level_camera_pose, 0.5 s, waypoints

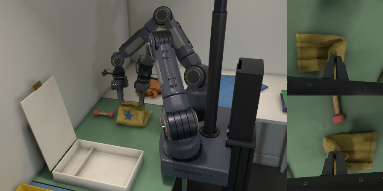R -152 857 1429, 2 98 -17, 33 16 93, 5. L -41 856 1395, -13 98 -12, -29 -15 -94, 4. Base. Camera 984, -2 50 86, 100 3 0
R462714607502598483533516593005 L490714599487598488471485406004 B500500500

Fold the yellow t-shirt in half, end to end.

R466722620500597476534523591004 L494722612485597482471478407000
